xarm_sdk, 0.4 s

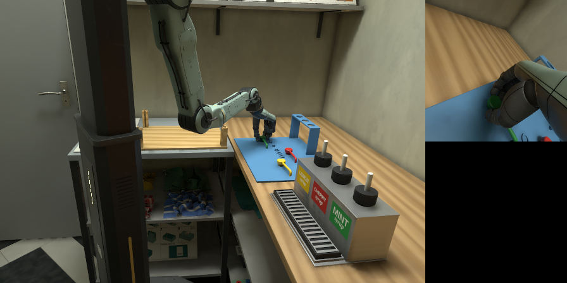R 646 171 33, 5 0 -100, 100 8 5, 33, tips 20 31 149, 30 83 150, 8 82 150, -13 49 80. Base. Camera -309 -800 533, 53 77 -37, 83 -56 3
arm.set_servo_cartesian([646.4, 170.8, 33.4, 177.2, 0.0, 94.7])
arm.set_gripper_position(241)
arm.move_thumb(19.6, 31.0, 149.0)
arm.move_index(30.5, 83.1, 149.6)
arm.move_middle(8.0, 82.4, 149.6)
arm.move_ring(-13.5, 48.5, 80.0)
base.move(0.0, 0.0, 0.0)

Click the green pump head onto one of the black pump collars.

arm.set_gripper_position(101)
arm.move_thumb(19.7, 34.6, 148.5)
arm.move_index(30.5, 79.2, 149.7)
arm.move_middle(8.1, 80.4, 149.5)
arm.move_ring(-13.5, 48.5, 80.3)
